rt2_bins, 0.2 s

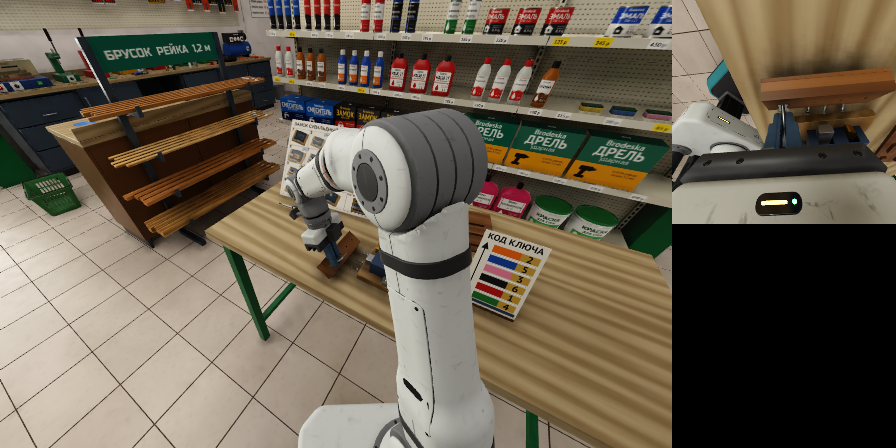R 461 137 60, -20 -31 -93, 83 -55 1, 5. Base. Camera 9 148 563, 77 -2 -64, -3 -100 0

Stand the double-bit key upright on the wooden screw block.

0 130 131 128 114 136 128 255 128 128 128
